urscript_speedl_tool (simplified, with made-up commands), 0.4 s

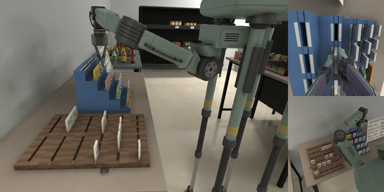R -230 220 1008, 0 100 0, 100 0 6, 5. Base. Camera 400, 1 38 92, 100 -3 0

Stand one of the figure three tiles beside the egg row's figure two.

speedl(in_tool([0.000, 0.000, 0.000, 0.00, 0.00, 0.00]), a=5)
rq_move(204)
set_base([0.000, 0.000, 0.000])
